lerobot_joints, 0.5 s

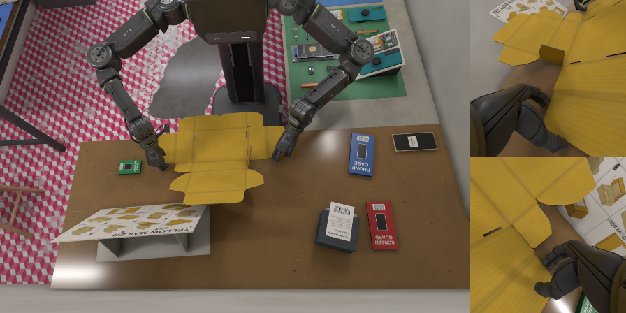R joints 79 55 -93 92 73 -60 29, 550 -269 18, -28 -6 -96, 94 21 -28, 30, tips 13 18 105, 20 61 105, 5 61 105, -8 34 56, -18 33 51. L joints 44 57 -57 111 55 -55 18, 508 194 12, 1 -1 -100, -84 54 -1, 66, tips 14 0 104, 20 -79 105, 5 -79 105, -8 -34 56, -18 -33 50. Torso joints 657. Base. Camera 966 147 1089, -37 -12 -92, -5 99 -11
{"right_j1.pos": 79.2, "right_j2.pos": 54.7, "right_j3.pos": -93.3, "right_j4.pos": 91.7, "right_j5.pos": 73.5, "right_j6.pos": -59.5, "right_j7.pos": 28.9, "right_grip.pos": 37, "right_thumb_x.pos": 12.7, "right_thumb_y.pos": 18.0, "right_thumb_z.pos": 104.6, "right_index_x.pos": 20.1, "right_index_y.pos": 60.7, "right_index_z.pos": 105.3, "right_middle_x.pos": 5.4, "right_middle_y.pos": 60.9, "right_middle_z.pos": 105.5, "right_ring_x.pos": -8.5, "right_ring_y.pos": 33.6, "right_ring_z.pos": 56.0, "right_little_x.pos": -17.6, "right_little_y.pos": 32.6, "right_little_z.pos": 50.5, "left_j1.pos": 44.3, "left_j2.pos": 56.8, "left_j3.pos": -57.5, "left_j4.pos": 111.2, "left_j5.pos": 54.6, "left_j6.pos": -54.8, "left_j7.pos": 17.6, "left_grip.pos": 82, "left_thumb_x.pos": 13.6, "left_thumb_y.pos": 0.1, "left_thumb_z.pos": 104.5, "left_index_x.pos": 20.1, "left_index_y.pos": -79.0, "left_index_z.pos": 105.2, "left_middle_x.pos": 4.9, "left_middle_y.pos": -78.8, "left_middle_z.pos": 105.3, "left_ring_x.pos": -8.2, "left_ring_y.pos": -34.0, "left_ring_z.pos": 55.6, "left_little_x.pos": -18.1, "left_little_y.pos": -33.0, "left_little_z.pos": 50.3, "t1.pos": 657.4, "forward.pos": 0.0, "left.pos": 0.0, "turn_left.pos": 0.0}

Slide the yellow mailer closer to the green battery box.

{"right_j1.pos": 78.8, "right_j2.pos": 58.5, "right_j3.pos": -93.4, "right_j4.pos": 94.1, "right_j5.pos": 72.9, "right_j6.pos": -59.8, "right_j7.pos": 29.6, "right_grip.pos": 38, "right_thumb_x.pos": 12.7, "right_thumb_y.pos": 18.4, "right_thumb_z.pos": 104.8, "right_index_x.pos": 19.8, "right_index_y.pos": 61.0, "right_index_z.pos": 105.8, "right_middle_x.pos": 5.4, "right_middle_y.pos": 61.1, "right_middle_z.pos": 105.5, "right_ring_x.pos": -8.5, "right_ring_y.pos": 33.6, "right_ring_z.pos": 56.0, "right_little_x.pos": -18.1, "right_little_y.pos": 32.6, "right_little_z.pos": 50.7, "left_j1.pos": 45.9, "left_j2.pos": 54.3, "left_j3.pos": -59.8, "left_j4.pos": 110.4, "left_j5.pos": 54.0, "left_j6.pos": -54.5, "left_j7.pos": 18.0, "left_grip.pos": 63, "left_thumb_x.pos": 16.5, "left_thumb_y.pos": -6.9, "left_thumb_z.pos": 104.9, "left_index_x.pos": 20.1, "left_index_y.pos": -79.1, "left_index_z.pos": 105.2, "left_middle_x.pos": 5.9, "left_middle_y.pos": -80.2, "left_middle_z.pos": 105.0, "left_ring_x.pos": -8.2, "left_ring_y.pos": -34.3, "left_ring_z.pos": 54.9, "left_little_x.pos": -17.9, "left_little_y.pos": -33.0, "left_little_z.pos": 50.3, "t1.pos": 656.3, "forward.pos": 0.0, "left.pos": -0.2, "turn_left.pos": 0.0}
